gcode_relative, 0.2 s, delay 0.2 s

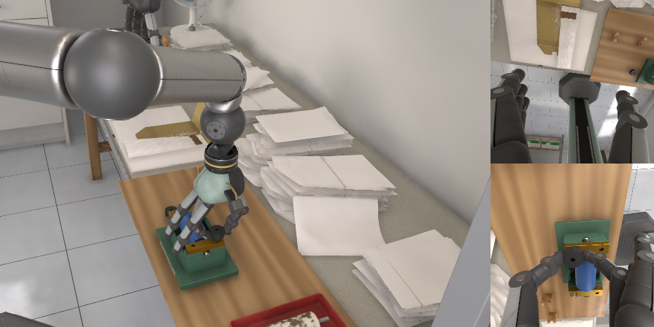R 513 -349 113, -1 -1 -100, -100 5 1, 23, tips 0 -21 144, 23 89 139, 0 20 146, -23 90 138. L 544 132 321, 0 0 -100, 0 -100 0, 126, tips 0 76 145, 23 -74 147, 0 -74 147, -23 -74 147. Base. Camera 175 -1005 726, 43 73 -53, 88 -48 6

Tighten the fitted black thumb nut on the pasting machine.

T1 G91 G1 X-0.4 Y0.1 Z-0.9 A0.0 B0.2 C-24.2 S8.3
T1 M100 (index) 0.0 0.4 -0.2
T1 M100 (ring) 0.0 -2.1 1.0
